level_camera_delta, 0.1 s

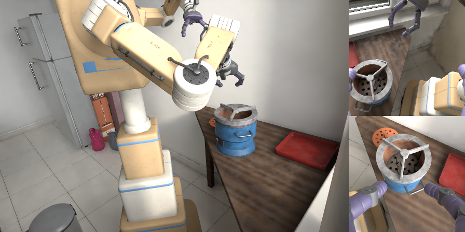R 180 283 829, 28 73 62, 93 -5 -36, 47, tips 0 -34 146, 0 30 147. L 98 115 1058, 15 63 -76, -93 -16 -32, 126, tips 0 75 146, 0 -74 147. Base. Camera 682, -5 43 90, 99 11 0

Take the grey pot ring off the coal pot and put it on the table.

R517536541499505502496t500501500i500499500 L500500500500500500500 B500500500
